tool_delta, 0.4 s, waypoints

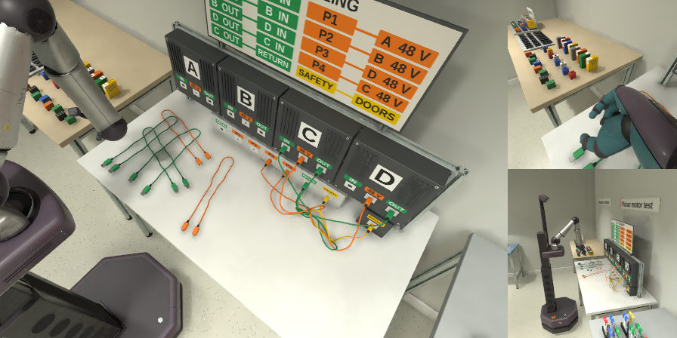R -504 800 684, -57 82 2, 3 0 100, 16, tips 15 25 124, 15 69 125, 7 43 74, -10 40 66, -22 39 59. Base. Camera 1760, 2 83 56, 100 -3 0

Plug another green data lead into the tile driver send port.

R473511540532500455501t499500500i500500500m500500500l500500500 B500500500
